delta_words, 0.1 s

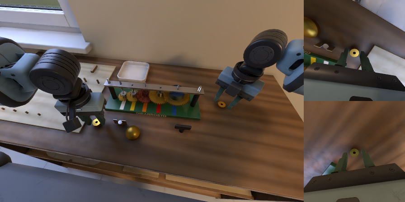R 266 365 277, 0 100 0, 72 1 -69, 42. L -190 372 201, 1 100 0, -100 1 -3, 36. Base. Head 9 52. Camera 1195, 0 79 61, 100 0 0

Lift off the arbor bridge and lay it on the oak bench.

R left 8 up 38 away 1 cw 6 L up 9 cw 2 B500500500 E499500
